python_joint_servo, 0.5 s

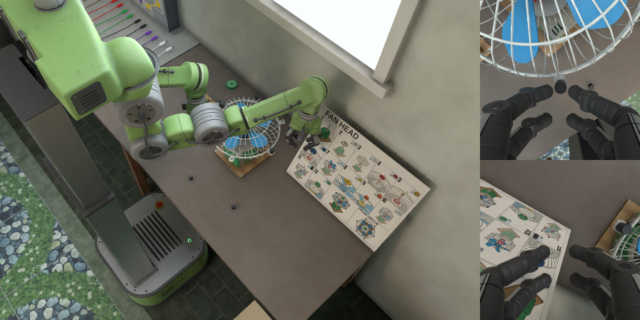R joints 25 -2 79 30 131 134 -16, 508 -395 218, 0 1 -100, -52 85 0, 20, tips 19 -18 146, 18 18 147, -18 19 147, -18 -18 147. L joints -55 -30 88 50 52 -138 156, 297 -115 200, 0 0 -100, -67 -74 0, 16, tips 19 16 146, 18 -16 147, -18 -16 146, -18 16 146. Torso joints 831. Base. Camera -165 -854 1350, 35 40 -84, 75 -66 0
right.servo_j([0.436, -0.043, 1.371, 0.516, 2.287, 2.331, -0.271])
right.gripper.move(0.020)
right.move_thumb(0.019, -0.018, 0.146)
right.move_index(0.018, 0.018, 0.147)
right.move_middle(-0.018, 0.019, 0.147)
right.move_ring(-0.018, -0.018, 0.147)
left.servo_j([-0.968, -0.525, 1.537, 0.867, 0.908, -2.402, 2.714])
left.gripper.move(0.016)
left.move_thumb(0.019, 0.016, 0.146)
left.move_index(0.018, -0.016, 0.147)
left.move_middle(-0.018, -0.016, 0.146)
left.move_ring(-0.018, 0.016, 0.146)
torso.move(0.831)
base.move(0.000, 0.000, 0.000)

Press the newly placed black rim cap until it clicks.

right.move_middle(-0.018, 0.018, 0.146)
right.move_ring(-0.018, -0.018, 0.146)
left.gripper.move(0.000)
left.move_thumb(0.019, 0.009, 0.146)
left.move_index(0.018, -0.007, 0.147)
left.move_middle(-0.018, -0.008, 0.146)
left.move_ring(-0.018, 0.007, 0.147)
